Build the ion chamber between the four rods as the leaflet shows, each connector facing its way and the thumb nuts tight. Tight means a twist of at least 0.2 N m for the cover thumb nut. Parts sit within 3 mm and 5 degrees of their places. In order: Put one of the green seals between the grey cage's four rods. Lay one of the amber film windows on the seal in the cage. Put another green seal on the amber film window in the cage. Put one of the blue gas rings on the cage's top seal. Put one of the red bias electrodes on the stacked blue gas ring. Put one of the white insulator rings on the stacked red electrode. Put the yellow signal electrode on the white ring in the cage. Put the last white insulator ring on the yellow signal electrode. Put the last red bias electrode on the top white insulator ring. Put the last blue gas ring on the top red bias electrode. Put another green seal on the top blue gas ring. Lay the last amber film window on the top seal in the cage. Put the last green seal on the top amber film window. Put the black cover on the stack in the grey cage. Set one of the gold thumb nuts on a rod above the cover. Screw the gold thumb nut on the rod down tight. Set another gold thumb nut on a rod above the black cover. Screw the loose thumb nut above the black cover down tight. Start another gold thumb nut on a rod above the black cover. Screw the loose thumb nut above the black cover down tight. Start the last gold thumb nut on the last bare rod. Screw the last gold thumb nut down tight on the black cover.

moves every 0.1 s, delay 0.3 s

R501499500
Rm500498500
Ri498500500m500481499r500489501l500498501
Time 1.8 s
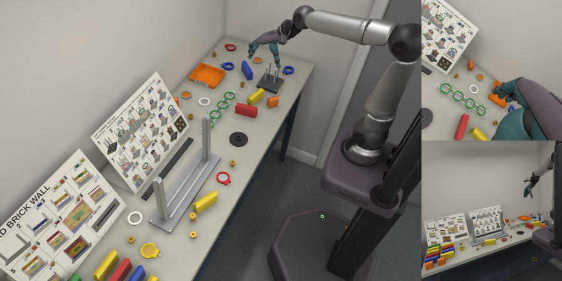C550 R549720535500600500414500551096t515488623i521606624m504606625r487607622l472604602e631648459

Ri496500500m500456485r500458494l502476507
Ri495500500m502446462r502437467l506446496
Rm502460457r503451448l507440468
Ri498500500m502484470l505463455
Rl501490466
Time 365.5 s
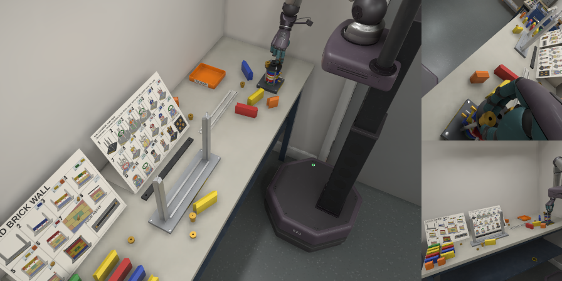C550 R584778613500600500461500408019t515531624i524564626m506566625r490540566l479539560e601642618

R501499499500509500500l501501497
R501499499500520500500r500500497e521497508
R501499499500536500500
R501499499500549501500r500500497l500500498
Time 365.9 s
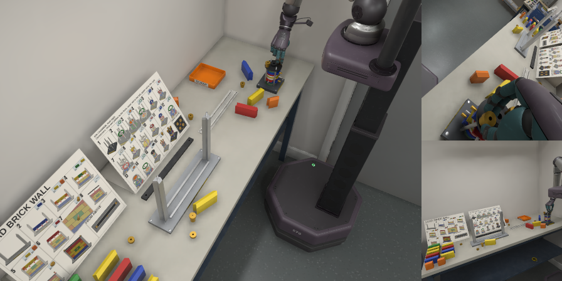C550 R584778613500600500460500408017t514532624i523564625m506565625r491540562l479539556e601642618

R501500499500557501500
R500500499500559501500e580502520
R501500499500551500500m499494498r499501498l500501498
R501499499500540500500t501516495i499492498
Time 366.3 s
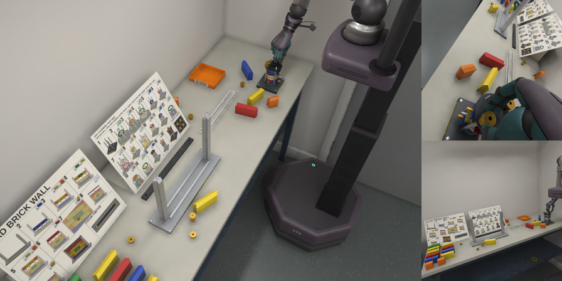C550 R584778613500600500429500429017t515532624i523564625m507564625r491540559l479540553e610641621

R501499499500531500500t501518494i499491498m499494498e567517509
R500499498499527500500t501520493i499490497m500493498r500502499l500501499e535510504
R500499498499528500500t501521493i498489497m500492498
R499500497499532500500t502520493m500492497e463492496
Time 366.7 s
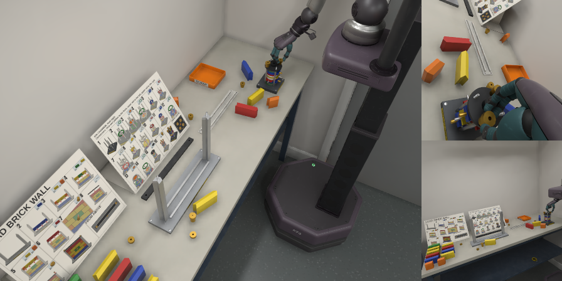C550 R584778613500600501403500475017t516532624i524564625m506563624r490541557l479541551e633642626

R499500498500541500500i498490497e439489493
R499500499501550499500
R500499500502557499500
R500500501502561498500
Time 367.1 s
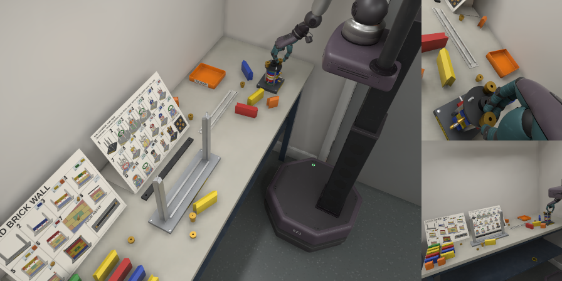C550 R584778612499600498400499506016t513532624i524562625m506563625r490542556l478542551e639644627

R501500501502562498500
R501500501502563498500e454514491
R501500500502563499500t506522492i499493497
R501500500502564499500
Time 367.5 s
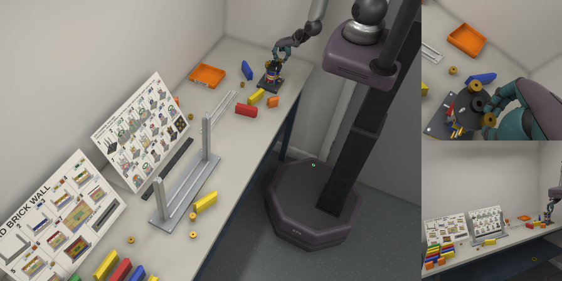C550 R583778612499600498421500561017t513531624i524562625m506563625r490543556l478542551e620643625

R501499500501564499500e474515494
R500499500501564499500
R500499501501564499500t502521492i498491497e490517500
R500500501501564499500
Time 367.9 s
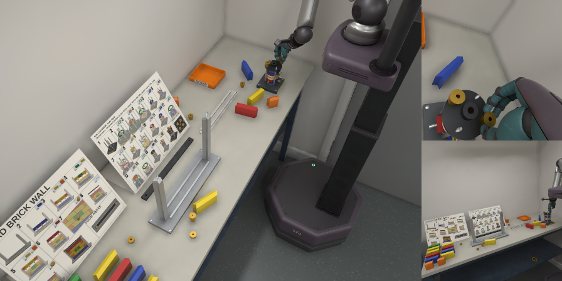C550 R583778612499600499476501597016t515532624i524563625m506563624r490543556l478542551e607647623

R500499501501564500500
R500499501501564500500
R501499502501564500500e511520509
R501499502500565500500
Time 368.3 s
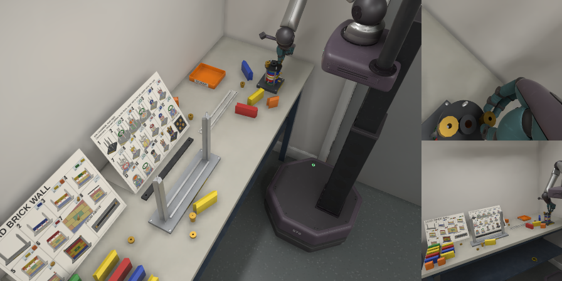C550 R583778612500600500542500591016t515532624i524563625m506563624r490543556l478542551e603652622

R501500502500565500500
R501500502500564500500
R502500502500564499500
R502500502500564499500e532518512
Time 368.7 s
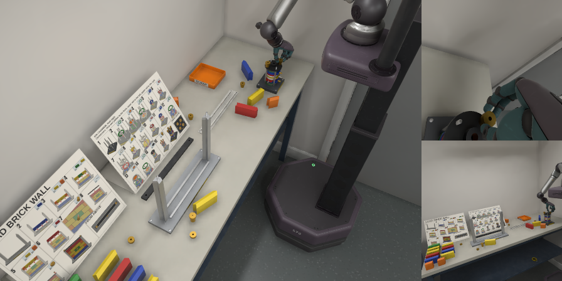C550 R583778613499600500590501544016t515532624i524563625m506563625r490543556l478542551e606658625

R502500501500564499500
R503499501501564499500
R503500501501564499500
R503500501500561500500e551516509
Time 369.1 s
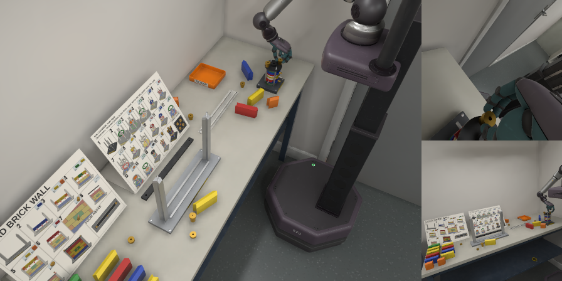C550 R583779613499600500597500478016t515532624i524563625m506563625r490543556l478542551e613663628

R503500500500552500500
R503499500500540500500t501512496i499494498m500495498
Rt500502500i500499500m500499500
Rt500498500i500502500m500502500
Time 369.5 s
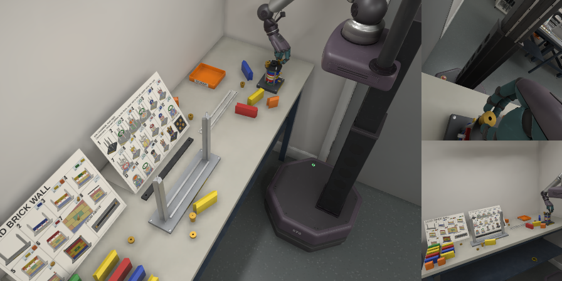C550 R583778613500600500563500422016t515532624i524563625m506563625r490543556l478542551e626667631

Rt501497500i500504500m500503500
R501500500t501497500i500505500m500504500
R501500500500501500500i500502500m500503500
Rt500497500r500499502l500499501
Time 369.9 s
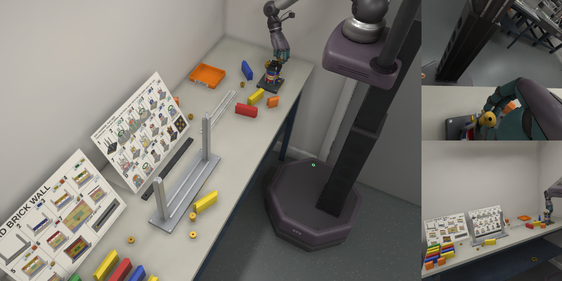C550 R583778613500600500540500408021t514530624i524565625m506565625r490543556l478542551e635670632

Rt500497500i499500500r500497503l500498505
Ri500501500r500498506l500499504
Rm501501500r500499504l501498504
Rr500500503l501499504
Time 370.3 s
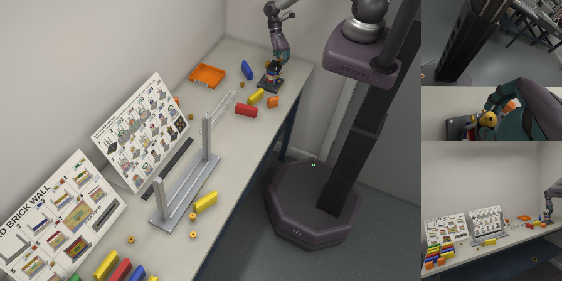C550 R584778613500600500539500408027t515527624i524568625m506568625r490542557l478541551e635670632

Rr500500502l501499504
Rt500499500r500500502
Rr500500502
Rr500500502
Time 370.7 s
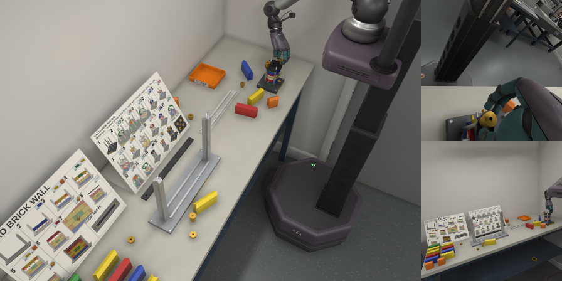C550 R584779614500600500539500408029t515525624i524569625m507569625r490540562l479539557e636670632

R500498499r500500502
R500495498
R499492498
R500489498
R500490499
R501492499
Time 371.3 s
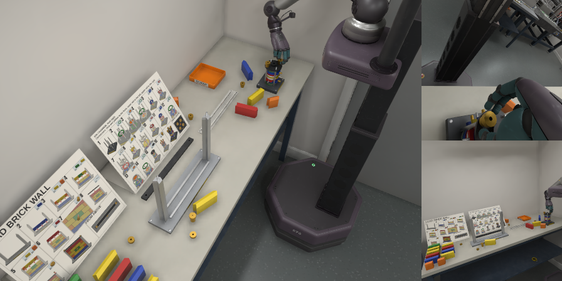C550 R583778614500600500539500408030t515524624i524569625m507569625r490540566l479539559e636670632

hold
hold
hold
hold
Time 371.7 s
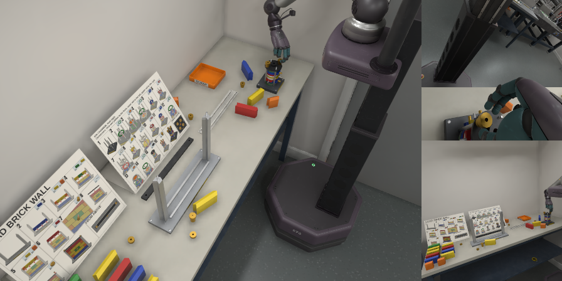C550 R583775613500600500539500408030t515524624i524569625m507569625r490540566l479539559e636668632

Re494494499
Re483483498
Re469470495
Re460463492
Re457463489
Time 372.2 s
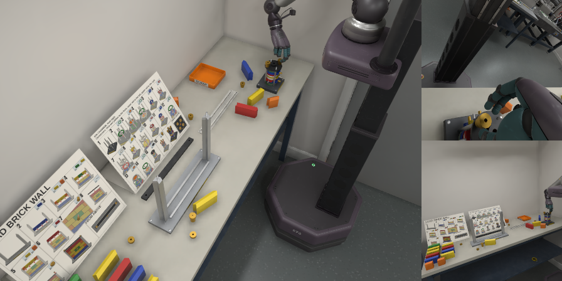C550 R583775613500600500539500408030t515524624i524569625m507569625r490540566l479539559e636667632

Re456465486
Re456470484
Re457475483
hold
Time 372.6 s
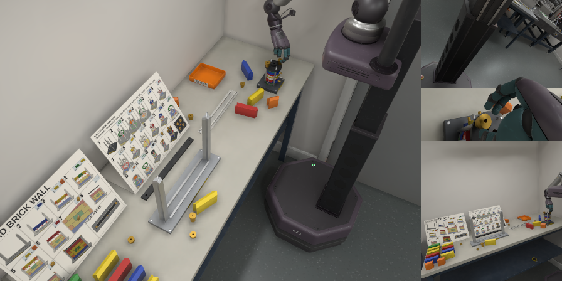C550 R583775613500600500539500408030t515524624i524569625m507569625r490540566l479539559e626657630

hold
Re490497496
hold
hold
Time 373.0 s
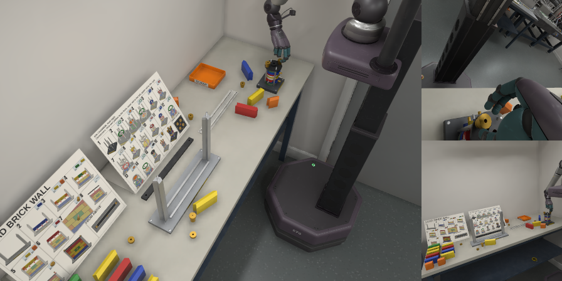C550 R583775613500600500539500408030t515524624i524569625m507569625r490540566l479539559e613649625

hold
hold
R500499499500492500500e502505502
R500499499500481500500e504510504
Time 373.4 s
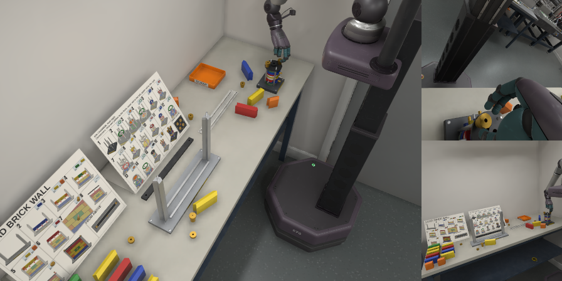C550 R583775613500600500539500408030t515524624i524569625m507569625r490540566l479539559e611647624

R501500498500462500500e499516504
R500501499501445500500
R500500499501432500500e469503489
R499500499501426500500
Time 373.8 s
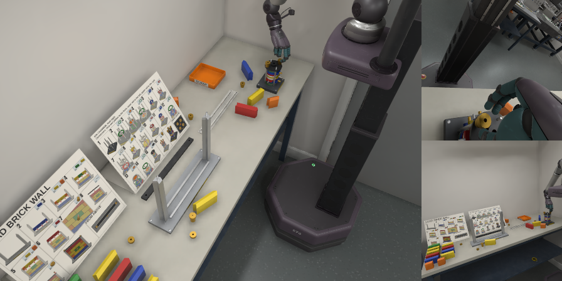C550 R583775613500600500545500411030t515524624i524569625m507569625r490540566l479539559e611648625

R499499498501423500500
R500499498501422499500
R500498498501422499500
R501499498500422499500
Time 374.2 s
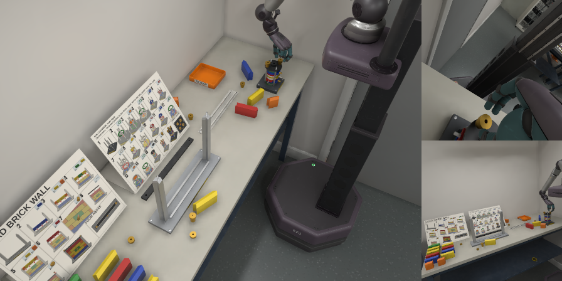C550 R583775613499600500589500455030t515524624i524569625m507569625r490540566l479539559e605650623

R501499499500422499500
R501499498500422499500
R501498498500423500500e482486480
R502499497500424500500
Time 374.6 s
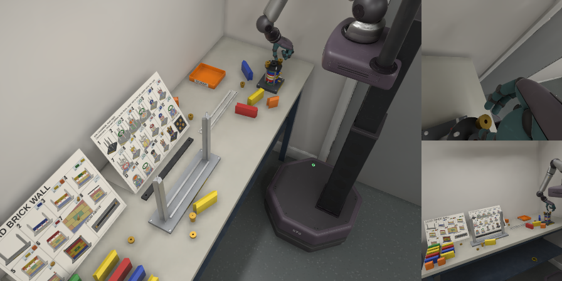C550 R583775613500600500594500535030t515524624i524569625m507569625r490540566l479539559e593645615

R502499496499426500500e502496499
R503500496499428500500e511498508
R503499496499429500500e523500516
R503499496500430500500e529499520
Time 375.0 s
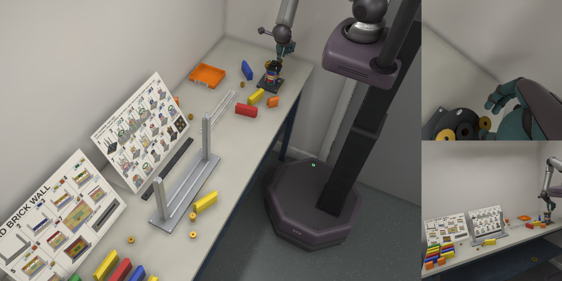C550 R583775614500600501538499592030t515524624i524569625m507569625r490540566l479539559e587640609

R503499497500431500500
R503499497500432500500
R504499498500433500500
R505499499500435500500
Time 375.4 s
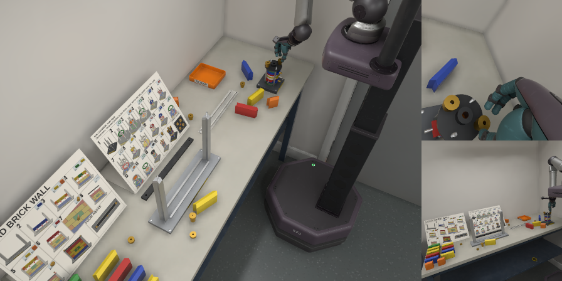C550 R583775613500600500463500593030t515524624i524569625m507569625r490540566l479539559e592639612

R506500500500439500500
R506500500500442500500
R506500502500445499500e516496505
R505500502500445499500e492499496
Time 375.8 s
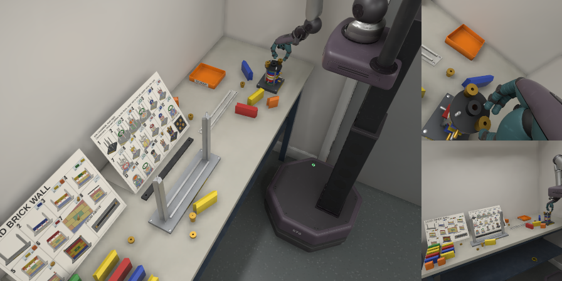C550 R582775613500600501411500546030t515524624i524569625m507569625r490540566l479539559e602637617

R505500502500440499500e471504489
R503500501500433499500
R503500500500427498500
R504500500500426498500
